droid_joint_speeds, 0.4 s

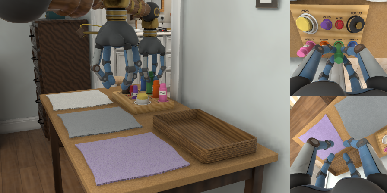R joints 78 58 -106 128 56 -98 42, 479 -295 189, -1 0 -100, 98 18 0, 49, tips 0 -35 179, 35 0 179, 0 34 179, -35 0 179. L joints -51 64 92 69 -66 -79 -66, 759 67 102, 0 0 -100, -71 70 0, 26, tips 0 23 178, 23 0 178, 0 -22 179, -23 0 179. Torso joints 506. Base. Camera 161 -1192 408, 40 88 -27, 91 -42 0

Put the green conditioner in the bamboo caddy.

[0.00, 0.00, 0.00, 0.00, 0.00, 0.00, 0.00, 0.75, 0.000, 0.000, 0.000, 0.000, 0.000, 0.000, 0.000, 0.000, 0.000, 0.000, 0.000, 0.000, 0.01, -0.03, 0.00, -0.04, 0.02, 0.03, 0.02, 0.94, 0.000, 0.000, 0.000, 0.000, 0.000, 0.000, 0.000, 0.000, 0.000, 0.000, 0.000, 0.000, 0.000, 0.000, 0.000, 0.000]
